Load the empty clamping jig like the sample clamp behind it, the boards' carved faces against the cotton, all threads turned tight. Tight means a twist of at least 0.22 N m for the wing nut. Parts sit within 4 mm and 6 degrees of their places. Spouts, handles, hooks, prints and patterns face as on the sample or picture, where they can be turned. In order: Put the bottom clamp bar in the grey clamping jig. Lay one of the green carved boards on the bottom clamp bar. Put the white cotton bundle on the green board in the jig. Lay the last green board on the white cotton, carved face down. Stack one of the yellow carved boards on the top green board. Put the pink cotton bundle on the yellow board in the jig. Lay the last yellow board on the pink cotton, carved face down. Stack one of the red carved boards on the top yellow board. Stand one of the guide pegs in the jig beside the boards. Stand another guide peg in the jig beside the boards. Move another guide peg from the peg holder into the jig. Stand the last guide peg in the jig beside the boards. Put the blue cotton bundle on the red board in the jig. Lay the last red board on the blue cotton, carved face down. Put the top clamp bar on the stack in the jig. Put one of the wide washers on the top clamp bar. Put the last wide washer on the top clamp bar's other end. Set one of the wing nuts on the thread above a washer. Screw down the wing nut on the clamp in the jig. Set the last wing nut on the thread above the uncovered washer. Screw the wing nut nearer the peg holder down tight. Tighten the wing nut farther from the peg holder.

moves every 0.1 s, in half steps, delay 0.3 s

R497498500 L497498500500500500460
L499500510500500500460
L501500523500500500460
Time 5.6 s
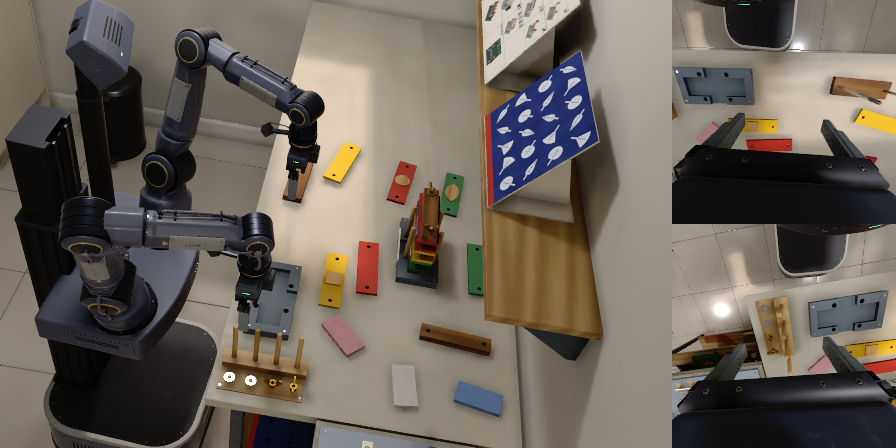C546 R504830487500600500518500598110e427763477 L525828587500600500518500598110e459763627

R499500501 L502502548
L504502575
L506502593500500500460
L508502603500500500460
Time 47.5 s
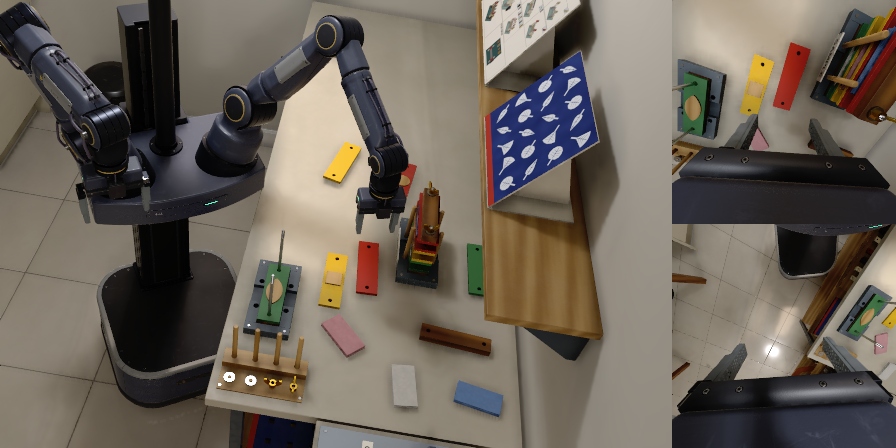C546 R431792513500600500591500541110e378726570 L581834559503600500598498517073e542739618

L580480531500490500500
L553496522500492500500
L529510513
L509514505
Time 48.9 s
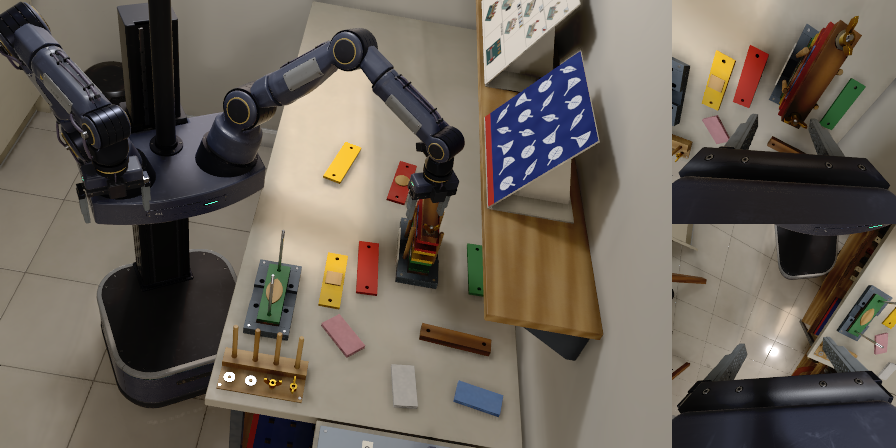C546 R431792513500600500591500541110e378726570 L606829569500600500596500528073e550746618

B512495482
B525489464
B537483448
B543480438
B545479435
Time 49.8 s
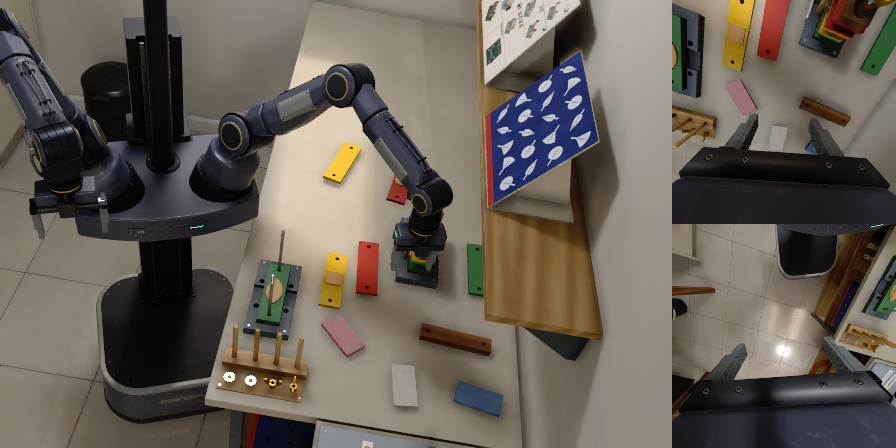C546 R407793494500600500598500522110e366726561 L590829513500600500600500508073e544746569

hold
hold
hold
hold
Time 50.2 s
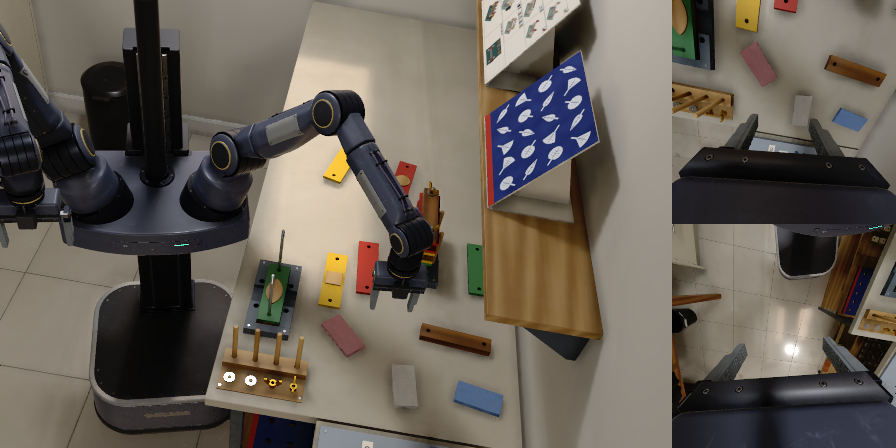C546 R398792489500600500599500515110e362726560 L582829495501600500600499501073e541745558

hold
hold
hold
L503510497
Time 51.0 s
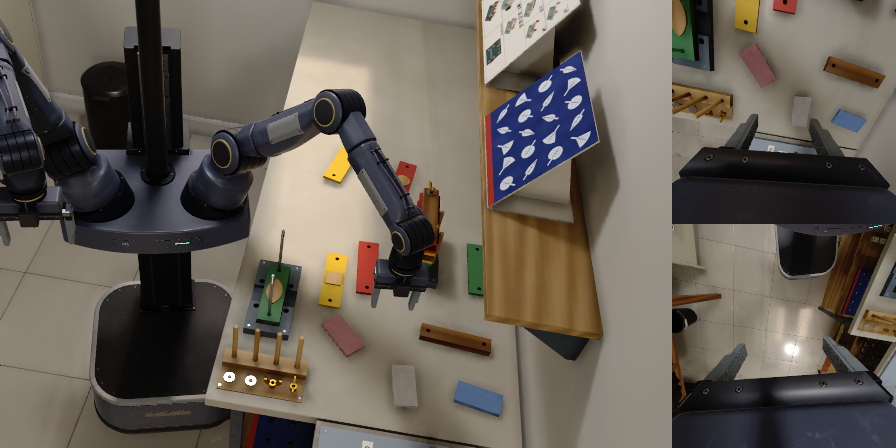C546 R398792490500600500599500515110e363726559 L583831495500600500600500501073e542748557

L536590468
L536592468
L536590468
L534588466
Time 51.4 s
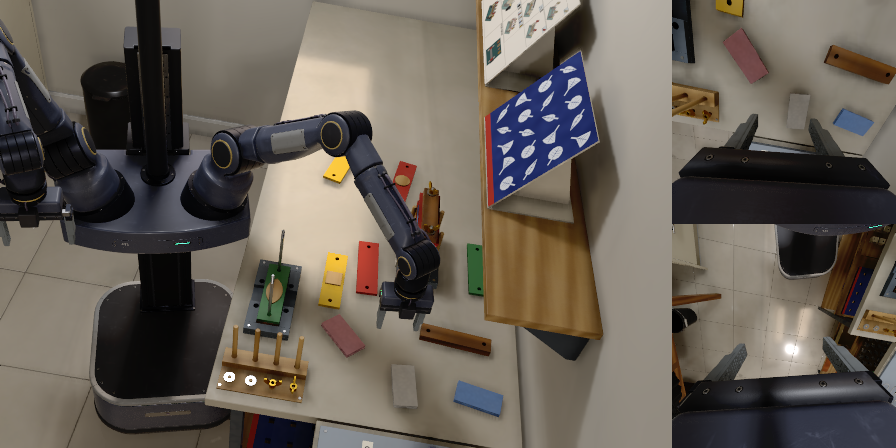C546 R398792490500600500599500515110e363726559 L589847489500600500600500501073e548761547

L531584469
L520564481
L510542493
L501518499
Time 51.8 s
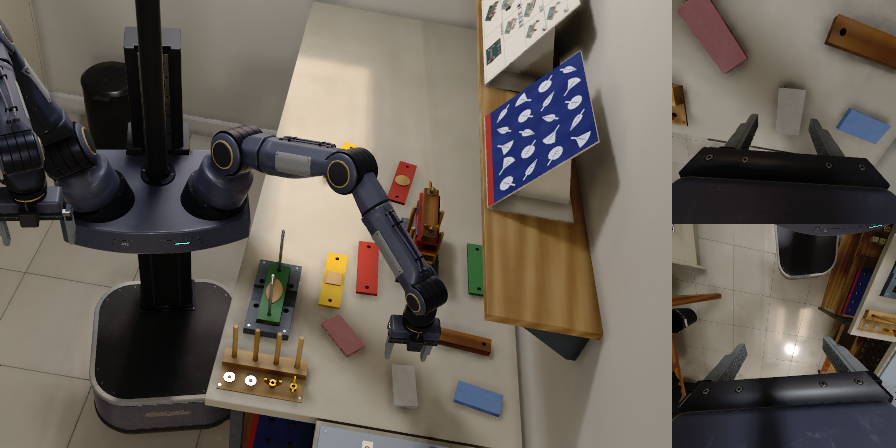C546 R398792490500600500599500515110e363726559 L597866482500600500600500501073e553780538

hold
hold
L499496501
hold
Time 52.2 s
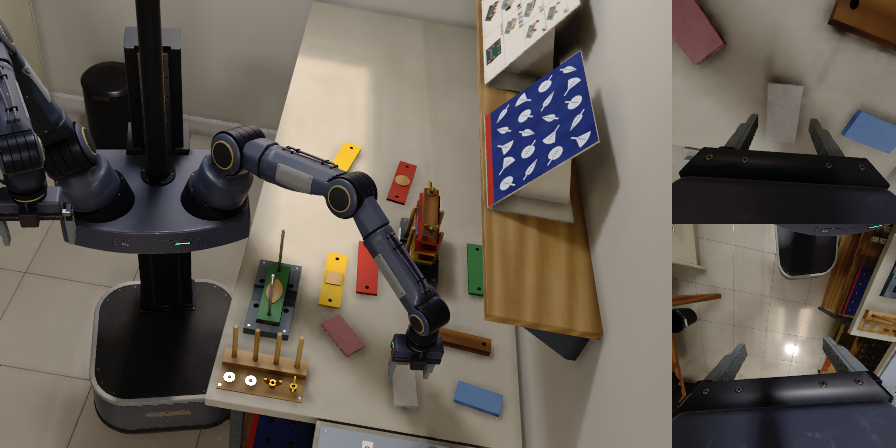C546 R398792490500600500599500515110e363726559 L599874480500600500600500501073e553785536

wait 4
L499508501
L497518503
L497532503
L497538503
L497536503
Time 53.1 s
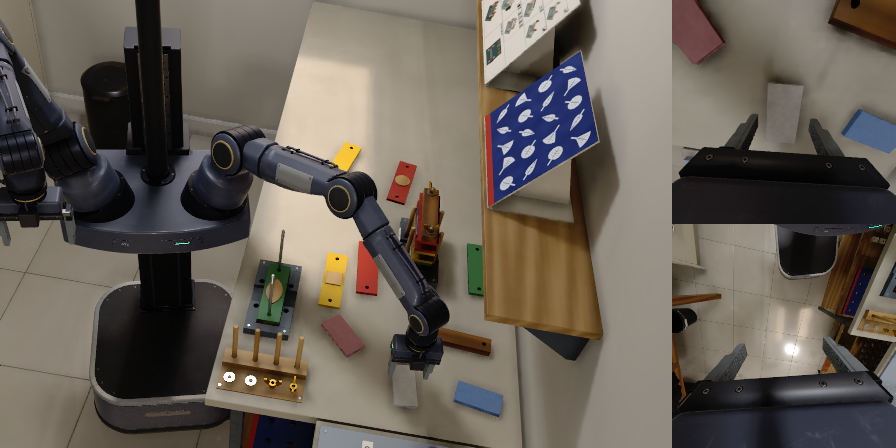C546 R398792490500600500599500515110e363726559 L599875480500600500600500501073e553786536

L497524503500500500500
L497512503
hold
hold
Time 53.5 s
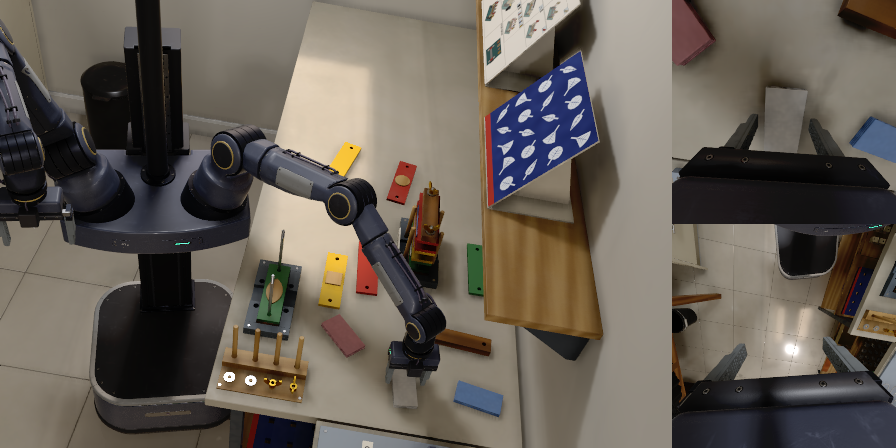C546 R398792490500600500599500515110e363726559 L599883480500600500600500501073e554791535

L499498501500500500478
hold
hold
hold
hold
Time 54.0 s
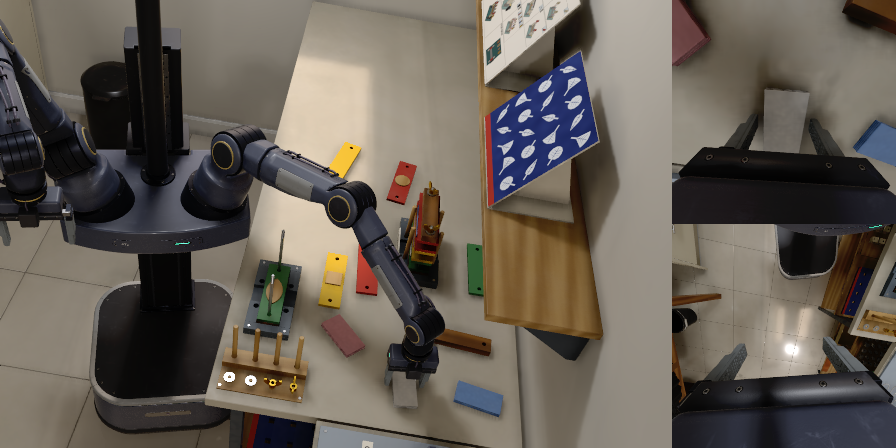C546 R398792490500600500599500515110e363726559 L599884480500600500600500501073e554792535

hold
hold
L499498501500500500494
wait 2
L494482503
L487466502500502500500
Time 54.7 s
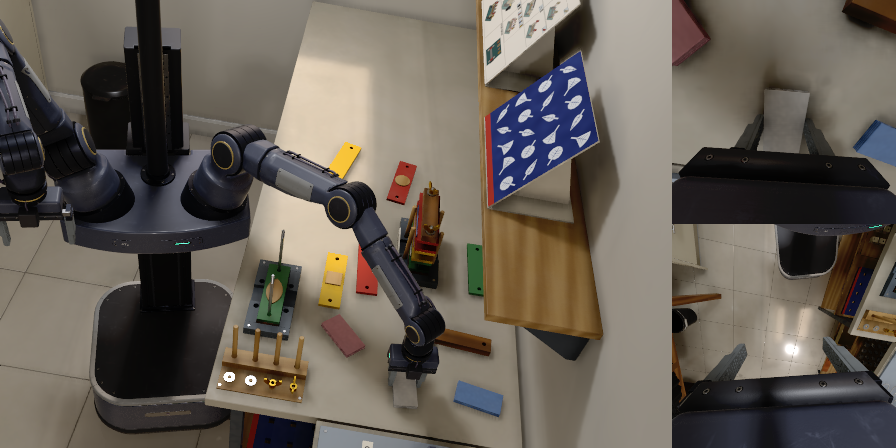C546 R398792490500600500599500515110e363726559 L599884480500600500600500501056e554792535

L463446504
L434438507500502500500
L417432507500504500500
L407432509
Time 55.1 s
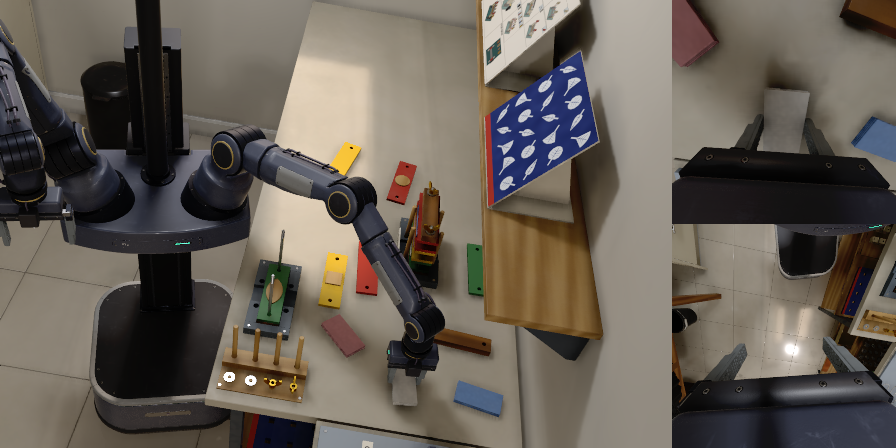C546 R398792490500600500599500515110e363726559 L596878480500600500600500500056e553785536

L408434511500504500500
L408436511500504500500
L408434508501504501500
L405434508501504501500e464438524
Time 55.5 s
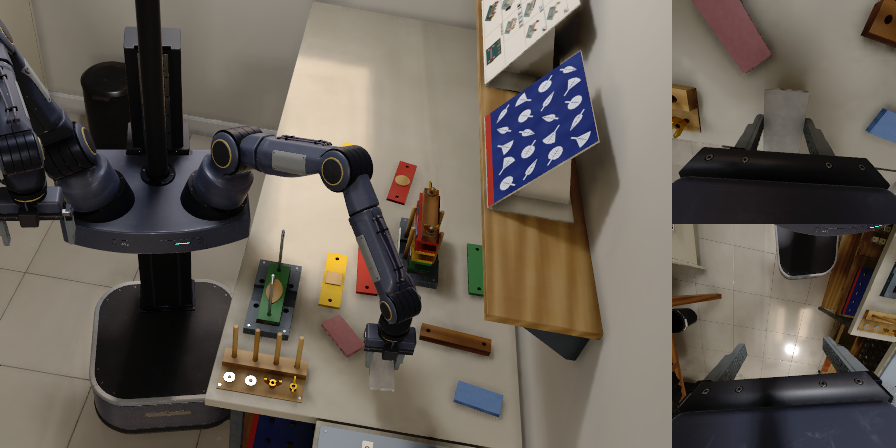C546 R398792490500600500599500515110e363726559 L578865482500600500600500498056e546764541

L405436508
L404438509500504500500
L404442509
L401442509500504500500
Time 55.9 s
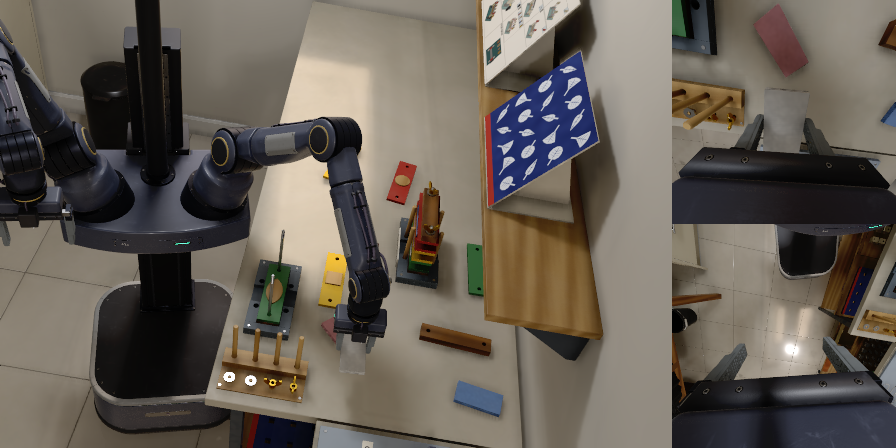C546 R398792490500600500599500515110e363725559 L559852483500600500600500495056e538750546

L404446509501504501500
L404448509501504501500
L398450510500504500500
L400454511500504500500
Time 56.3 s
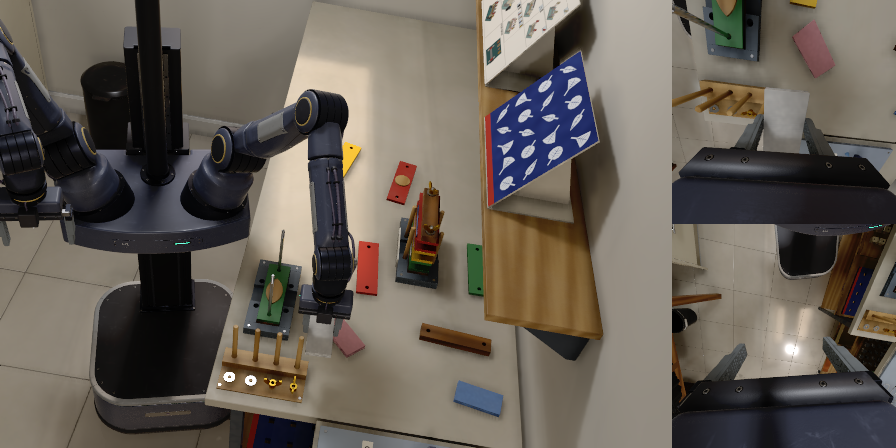C546 R398792490500600500599500515110e363725559 L539840485501600500600499493056e530741551

L407458509500504500500
L424466509501504501500
L446486505
L472504504
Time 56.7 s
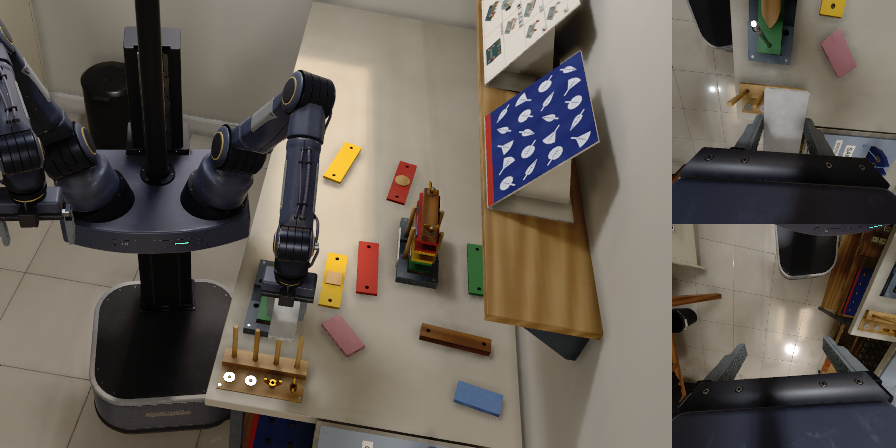C546 R398792490500600500599500515110e363725559 L519831486501600500599499490056e523735555

L492510503499500501500
hold
hold
hold
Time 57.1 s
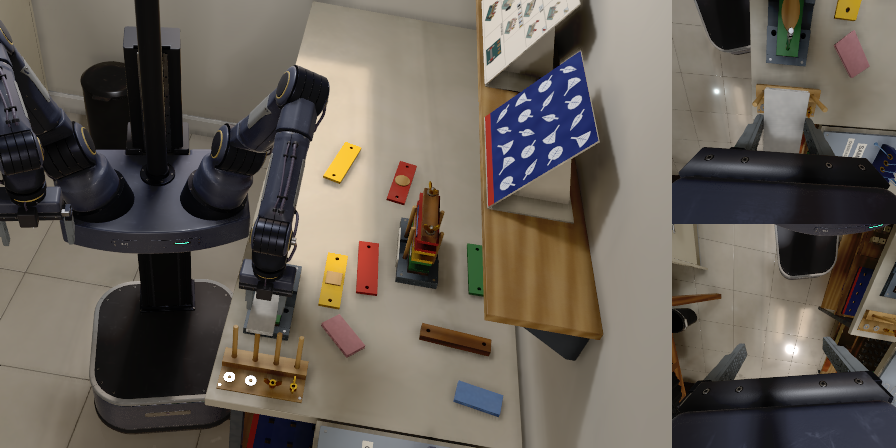C546 R398792490500600500599500515110e363725559 L512830487500600500599500489056e521734555

hold
hold
L501500501
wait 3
B497501500
B487504500
B473508500
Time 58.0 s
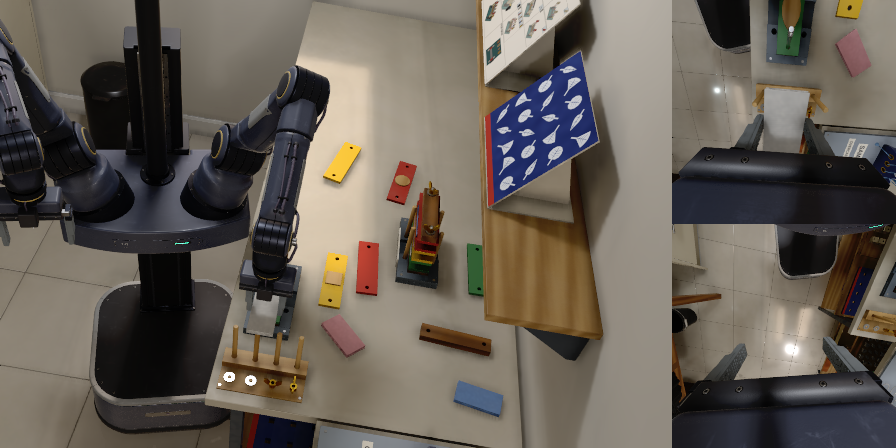C546 R398792490500600500599500515110e363725559 L512830487500600500599500489056e521734555

B459511500
B448514500
B442516500
B441517500
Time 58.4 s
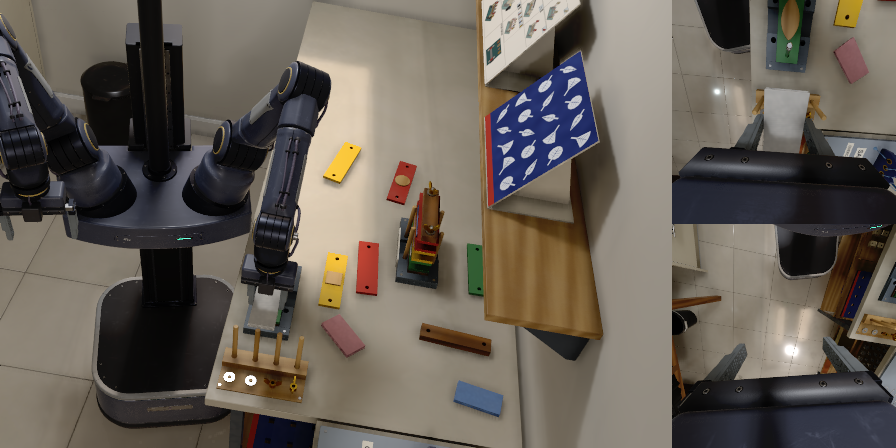C546 R399793499500600500599500515110e364725570 L513830497500600500599500489056e523734566

B442517501
B447515501
B457512500
B468509500
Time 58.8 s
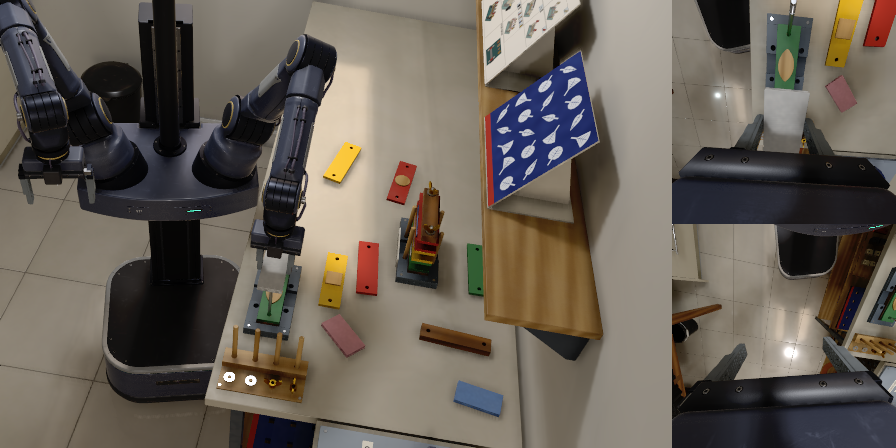C546 R403792525500600500599500515110e367725594 L516830522500600500599500489056e526734590

B483505500
hold
hold
hold
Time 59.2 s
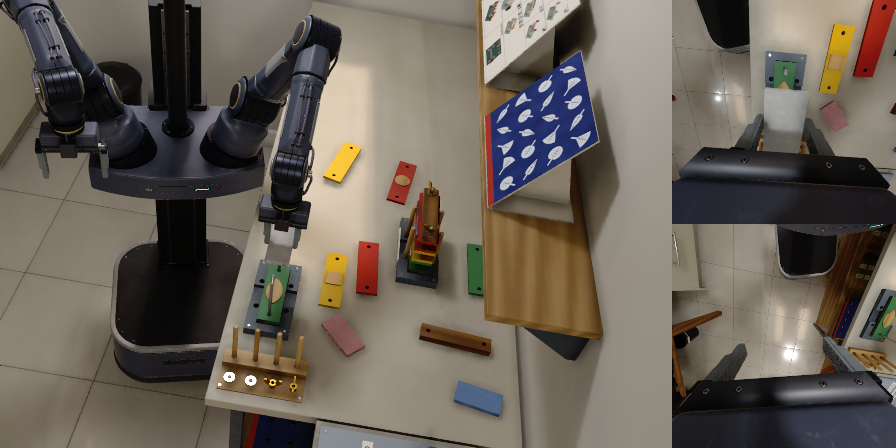C546 R405792540500600500599500515110e369725608 L519830537500600500599500489056e528734605

hold
hold
hold
hold
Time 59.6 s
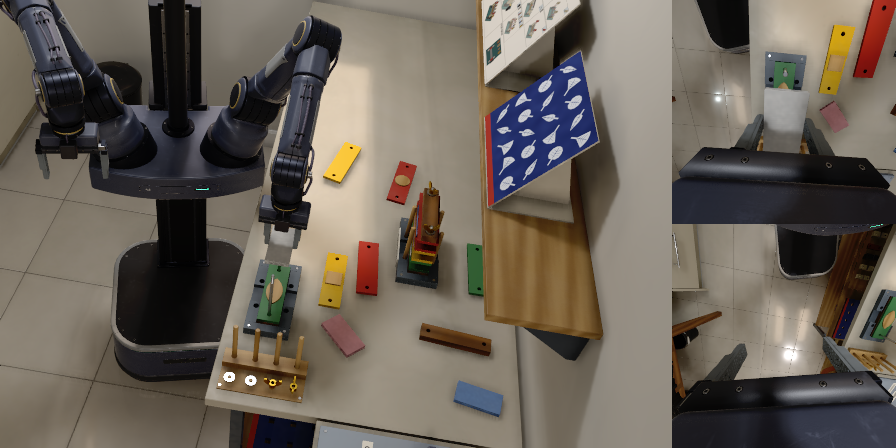C546 R405792539500600500599500515110e369725608 L518830536500600500599500489056e528734604

L499496501
L500484503
L500466503
L499438501
L499418501
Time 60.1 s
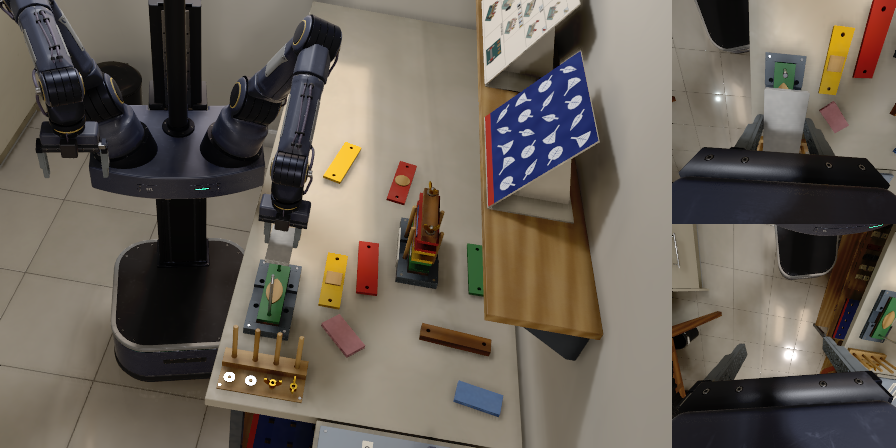C546 R405792539500600500599500515110e369725608 L518830536500600500599500489056e528734605

L499418501
L499430501
L499464501
L497498503
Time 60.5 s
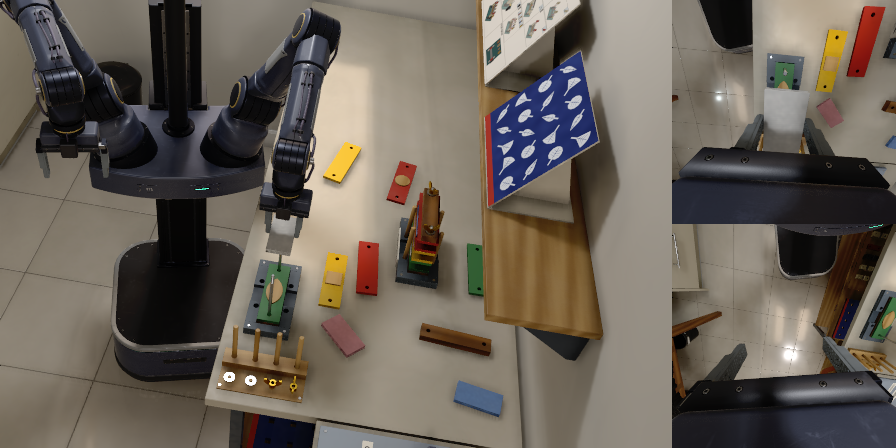C546 R405792539500600500599500515110e369725608 L518817536500600500599500489056e526731610

L497538503
L499568501
L499590501
L499600501
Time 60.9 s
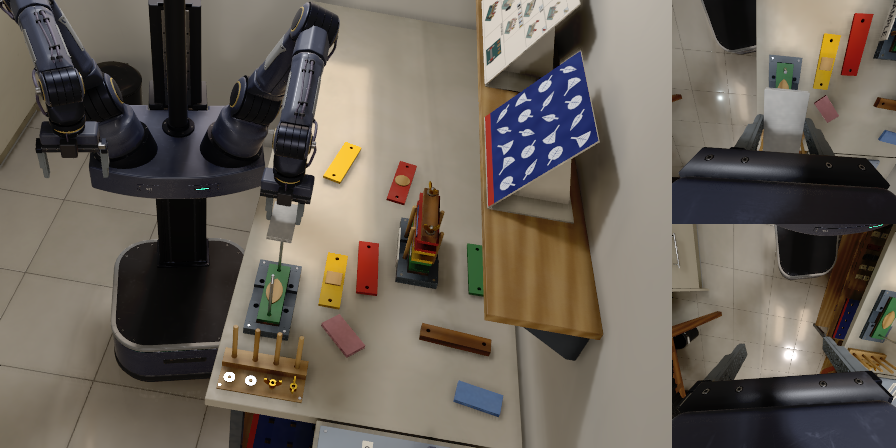C546 R405792539500600500599500515110e369725608 L518812536500600500599500489056e526731611

L497606503
L497604503
L497606503
L499606501
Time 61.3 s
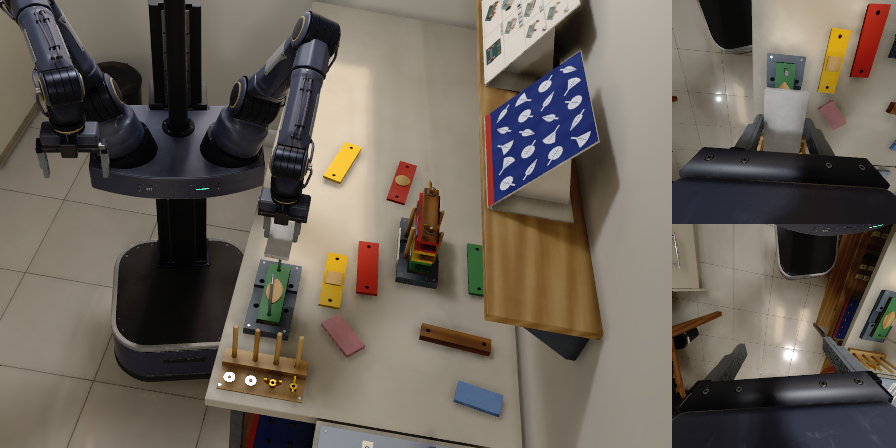C546 R405792539500600500599500515110e369725608 L518831536500600500599500489056e527735603

L499602501
L501594501
L499568501
L500544503
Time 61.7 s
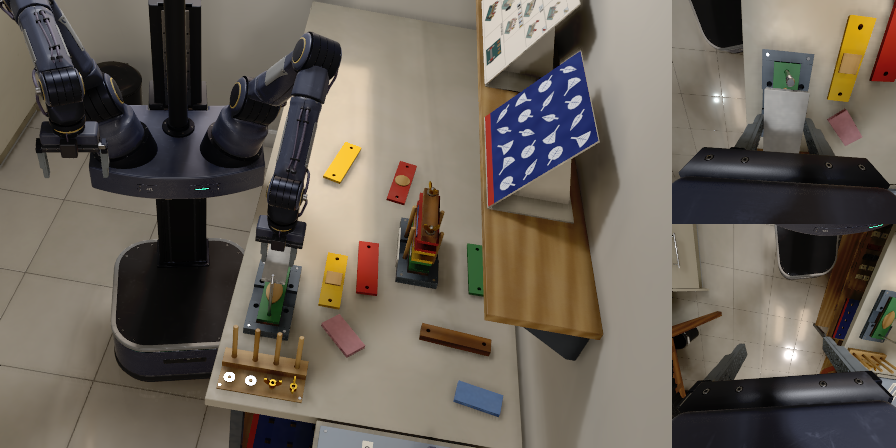C546 R405792539500600500599500515110e369725608 L517853536500600500599500489056e529742591

L499520501
hold
hold
hold
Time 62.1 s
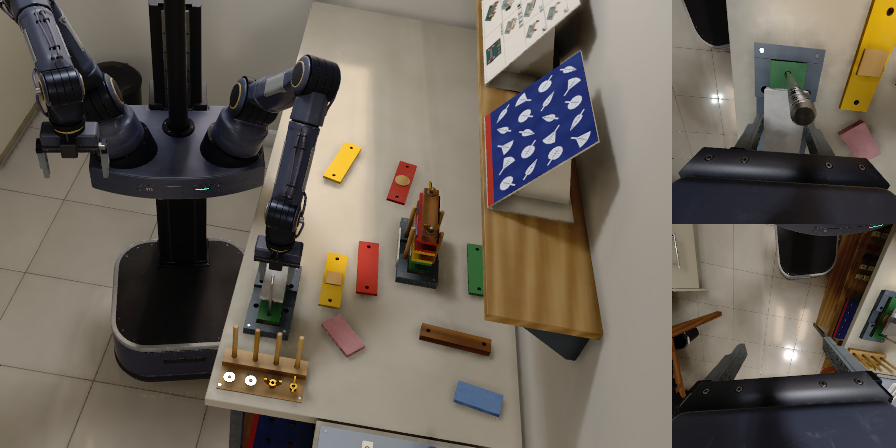C546 R405792539500600500599500515110e369725609 L517867536500600500599500489056e529747585

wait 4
L500506503
L500514503
L501520501
L501520501
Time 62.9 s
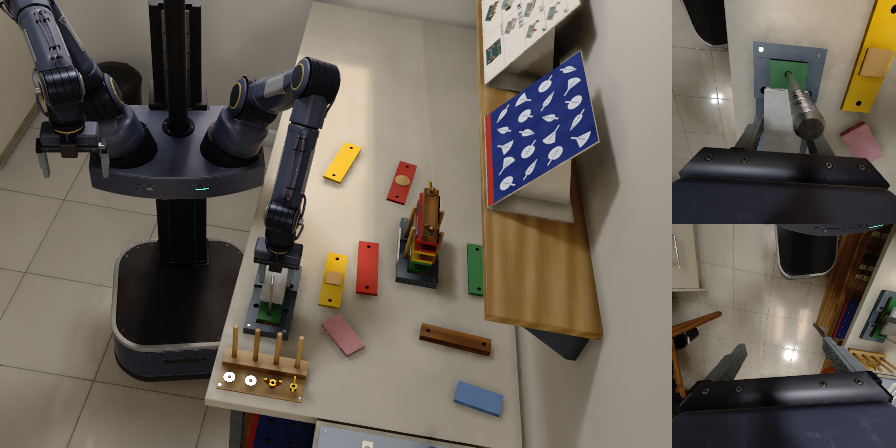C546 R405792539500600500599500515110e369725608 L517867536500600500599500489056e529748584

L500516503
L500512503
hold
hold
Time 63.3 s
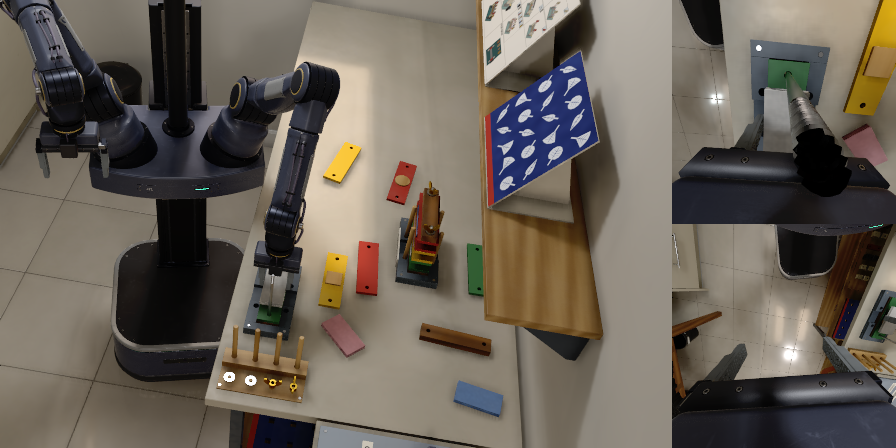C546 R405792539500600500599500515110e369725608 L518871536500600500599500489056e529750582

hold
L499500501500500500512
hold
hold
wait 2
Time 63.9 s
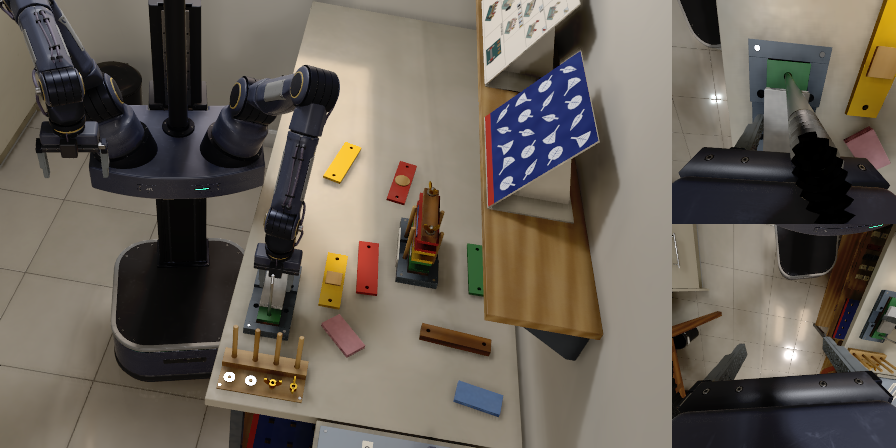C546 R405792539500600500599500515110e369725608 L518872536500600500599500489056e529750582

hold
L499488501
L499472501
L507464501500500500460
L523466499499500499460
